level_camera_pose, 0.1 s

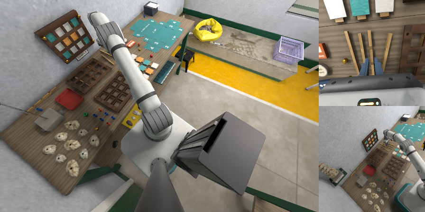R -401 605 768, 0 100 -1, -51 -1 -86, 15. Base. Camera 1486, 0 91 41, 100 0 0
R400651442500600499449499414015 B500500500

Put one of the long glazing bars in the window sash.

R400659442
